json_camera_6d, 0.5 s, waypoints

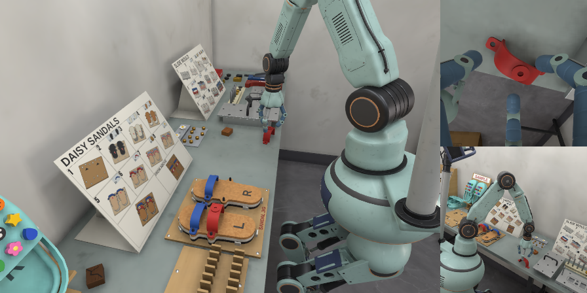R 203 -92 1109, 1 84 55, 44 -49 75, 63, tips 0 -47 146, 31 18 147, -31 18 146. Base. Camera 587, -1 -84 -54
{"arm": {"position": [0.203, -0.092, 1.109], "rotation": [-0.896, -0.236, 0.376, 0.444, -0.494, 0.748], "gripper": 0.063, "thumb": [0.000, -0.047, 0.146], "index": [0.031, 0.018, 0.147], "middle": [-0.031, 0.018, 0.146]}, "base": [0.000, 0.000, 0.000]}

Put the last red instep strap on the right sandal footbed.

{"arm": {"position": [0.203, -0.076, 1.120], "rotation": [-0.896, -0.237, 0.376, 0.444, -0.494, 0.747], "gripper": 0.063, "thumb": [0.000, -0.047, 0.146], "index": [0.031, 0.018, 0.147], "middle": [-0.030, 0.018, 0.146]}, "base": [0.000, 0.000, 0.000]}
